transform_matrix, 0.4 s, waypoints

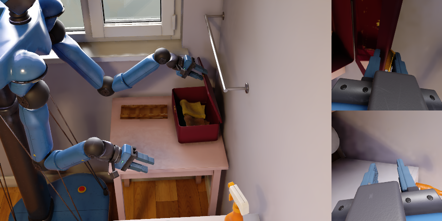R 477 -315 251, 87 1 -49, 49 0 87, 42. L 745 192 303, 86 4 -52, 51 3 86, 28. Base. Camera 495 -1392 1468, 4 75 -66, 100 -5 0
right matrix: -0.010 0.491 0.871 0.477 1.000 0.004 0.010 -0.315 0.001 0.871 -0.491 0.251; gripper: 0.042
left matrix: -0.051 0.515 0.856 0.745 0.999 0.029 0.042 0.192 -0.003 0.857 -0.516 0.303; gripper: 0.028
base: 0.000 0.000 0.000

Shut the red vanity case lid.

right matrix: -0.010 0.491 0.871 0.477 1.000 0.004 0.009 -0.315 0.001 0.871 -0.491 0.251
left matrix: -0.051 0.502 0.863 0.735 0.999 0.025 0.044 0.192 0.000 0.864 -0.503 0.297; gripper: 0.025
